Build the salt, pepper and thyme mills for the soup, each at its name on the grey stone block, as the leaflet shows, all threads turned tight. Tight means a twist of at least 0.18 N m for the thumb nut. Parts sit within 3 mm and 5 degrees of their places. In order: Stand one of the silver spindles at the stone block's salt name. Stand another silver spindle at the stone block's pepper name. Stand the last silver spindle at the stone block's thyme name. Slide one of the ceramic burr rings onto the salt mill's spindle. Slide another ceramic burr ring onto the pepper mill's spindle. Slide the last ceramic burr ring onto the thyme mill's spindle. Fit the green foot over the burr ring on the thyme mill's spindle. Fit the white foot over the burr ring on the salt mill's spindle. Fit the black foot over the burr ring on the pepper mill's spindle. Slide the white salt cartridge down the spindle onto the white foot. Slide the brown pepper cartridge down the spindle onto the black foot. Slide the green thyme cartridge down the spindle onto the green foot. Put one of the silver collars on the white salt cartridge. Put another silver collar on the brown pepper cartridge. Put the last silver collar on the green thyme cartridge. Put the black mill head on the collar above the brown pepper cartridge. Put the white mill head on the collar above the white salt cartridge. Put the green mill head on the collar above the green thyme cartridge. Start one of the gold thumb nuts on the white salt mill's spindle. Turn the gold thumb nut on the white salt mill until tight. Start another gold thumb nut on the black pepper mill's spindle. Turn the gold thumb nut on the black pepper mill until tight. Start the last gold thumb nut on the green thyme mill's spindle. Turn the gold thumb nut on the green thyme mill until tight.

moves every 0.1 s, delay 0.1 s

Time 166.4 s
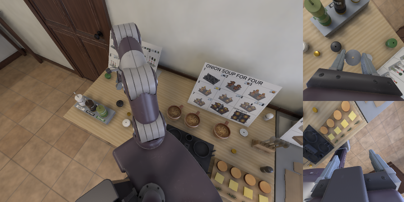C560 R611634210500600500557500418094e558533213 L446677383459591491479500598048e483570350 E555560

L451484481500500501500
L451484481
L451483482
L451483482
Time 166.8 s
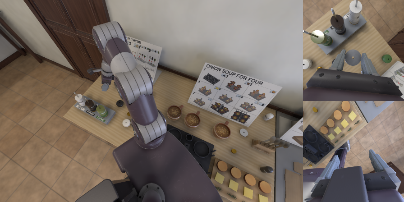C560 R612634210500600500557500418094e559533213 L425671375459591491479500598048e472565343 E555560

L450484481
L451484481
L455485483
L460486485
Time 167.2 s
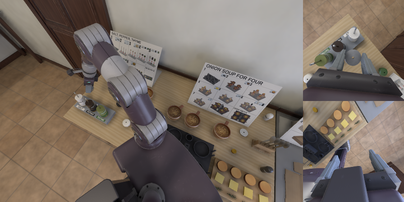C560 R612634210500600500557500418094e559533213 L405665368460591491478500598048e462564337 E555560

L471490489
L483493493
L493496497
L498498498500500501500
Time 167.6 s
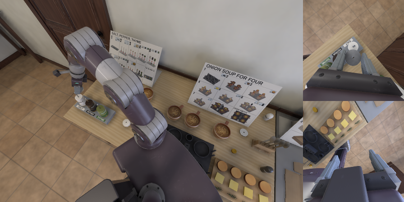C560 R612634210500600500557500418094e559533213 L394661364459591491478500598048e456565333 E555560

hold
hold
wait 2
L502498500
hold
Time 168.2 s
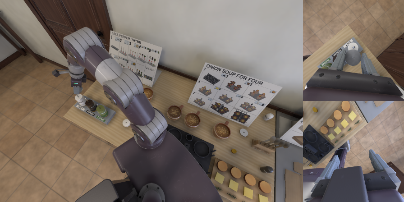C560 R612634210500600500557500418094e559533213 L393661364459591491478500598048e456565333 E555560

L502498500
hold
hold
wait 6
L496500498
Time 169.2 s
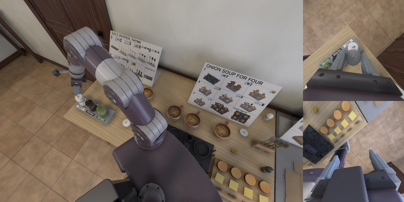C560 R612634210500600500557500418094e559533213 L393661364459591491478500598048e456565333 E555560

L490501497
L483502495
L480503495
L485503496
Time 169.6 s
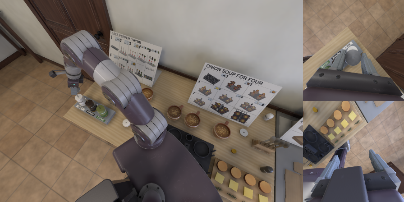C560 R612634210500600500557500418094e559533213 L388662363459591491478500598048e453567333 E555560

L494503498
L499503499
L501504499
L502504499
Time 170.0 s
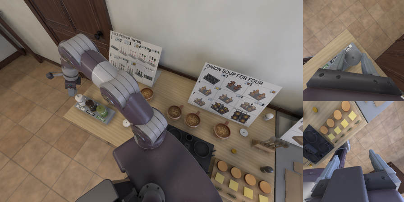C560 R612634210500600500557500418094e559533213 L385664362459591491478500598048e451569333 E555560

L501503500
L501501500
hold
hold
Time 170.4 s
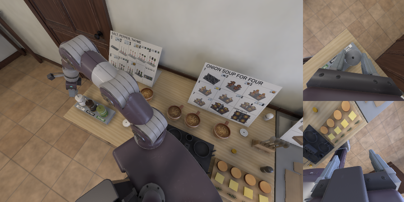C560 R612634210500600500557500418094e559533213 L385666362459591491478500598048e450570333 E555560

hold
L501505499
L501513500
L501523500
L502530499
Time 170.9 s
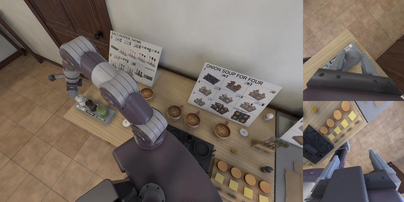C560 R612634210500600500557500418094e559533213 L384668362459591491478500598048e449572334 E555560

L501523499
L502513499
L502504499
hold
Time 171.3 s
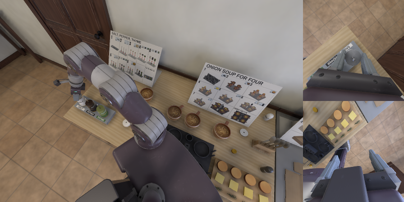C560 R612634210500600500557500418094e559533213 L385678362459591491478500598048e448578335 E555560

hold
hold
L501499500500500500500
hold
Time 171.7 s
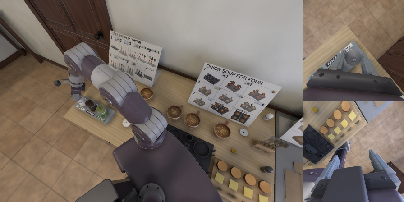C560 R612634210500600500557500418094e559533213 L385678362458591491478500598048e447578335 E555560

hold
hold
L501499499500500500514
hold
L501499500
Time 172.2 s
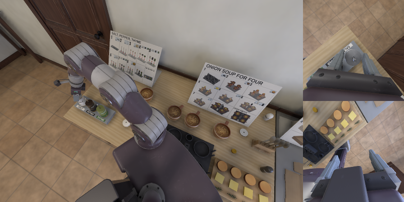C560 R612634210500600500557500418094e559533213 L385678362459591491478500598063e447578335 E555560

hold
hold
hold
L501494499
L503488500
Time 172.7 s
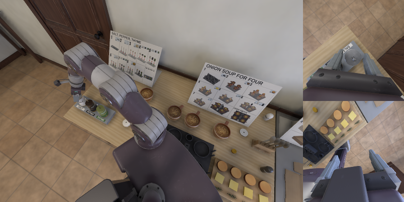C560 R612634210500600500557500418094e559533213 L385678362459591491478500598062e447578335 E555560

L510484506500501500500
L519483513500503500508
L531491522500504500500
L541501529500505500500
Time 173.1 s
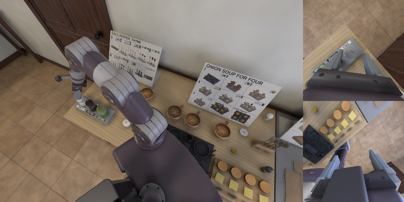C560 R612634210500600500557500418094e559533213 L390672366458590492481499598071e451574336 E555560

L545507532500506500500
L545507532500506500500
L545507532500506499500
L546507531500506499500
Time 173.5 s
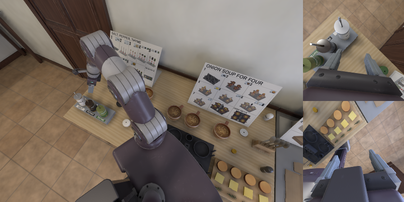C560 R612634210500600500557500418094e559533213 L408675379457590496489500599070e460573343 E555560

L546507531500506499500
L545506532500506499500
L544507532500506500500
L544509532501506500500
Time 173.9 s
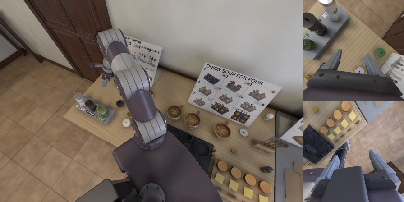C560 R612634210500600500557500418094e559533213 L427678393457590499498500600070e470575350 E555560

L542517529501507499500
L536525525500508499500
L525534517500507500500
L514537510501506500500
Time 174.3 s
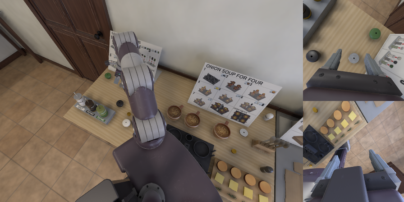C560 R611634210500600500557500418094e558533213 L443687405457590503508501600070e480581358 E555560

L506530504501504499500
L502519500501503499500
L500508499
L500502498
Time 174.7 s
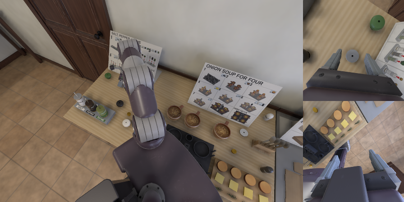C560 R612634210500600500557500418094e559533213 L446698406458591505513500599070e481591361 E555560

hold
hold
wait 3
L499499499
hold
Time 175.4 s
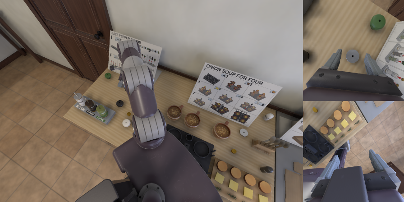C560 R612634210500600500557500418094e559533213 L445698406458591506514500599070e481592361 E555560

hold
hold
L500503499
L500507499
L500513500
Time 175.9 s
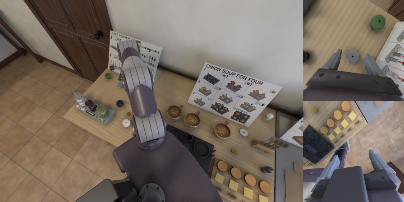C560 R612634210500600500557500418094e559533213 L445699406458591506514500599070e481593362 E555560

L500517500
L500515499
L500509499
L501504499
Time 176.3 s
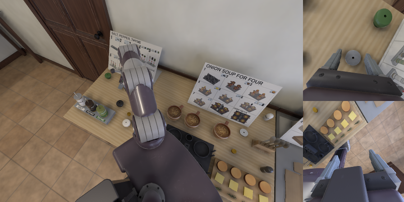C560 R612634210500600500557500418094e559533213 L445705406458591506513500599070e480598363 E555560

L501501499
hold
L500498500500500500466
hold
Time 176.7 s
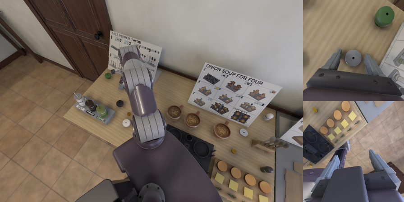C560 R612634210500600500557500418094e559533213 L445707407458591506514500599070e480599363 E555560

L500499499
hold
hold
hold
L500493499
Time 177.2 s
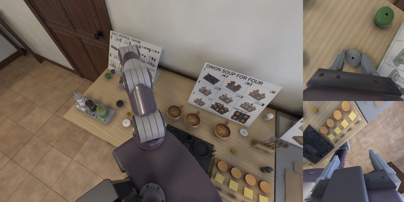C560 R612634210500600500557500418094e559533213 L445707407458591506514500599049e480599363 E555560

L500484499
L500469499
L500457498
L496450492500498500500
